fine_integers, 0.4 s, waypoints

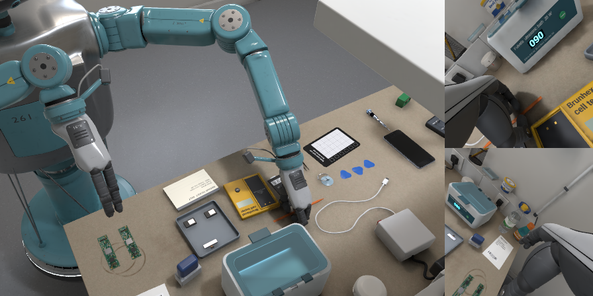R 565 51 253, 0 0 -100, 100 0 0, 96, tips 15 -12 123, 21 106 124, 4 106 125. L 664 436 -5, 1 0 -100, -100 4 -1, 5, tips 18 -32 106, 18 -61 107, 6 -43 74. Camera 1069 -4 846, -59 35 -73, 50 86 1
56497,5104,25346,-22216,-22212,8,9600,1500,-1199,12308,2123,10561,12426,403,10631,12534,66443,43626,-463,-21723,22640,-83,482,1770,-3236,10614,1821,-6093,10726,623,-4343,7422

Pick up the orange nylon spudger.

56492,5102,25337,-22217,-22213,18,9600,1500,-1198,12308,2123,10560,12426,403,10630,12534,66446,43622,-674,-21720,22633,-83,72,1759,-3656,10648,1849,-5737,10811,618,-4403,7405
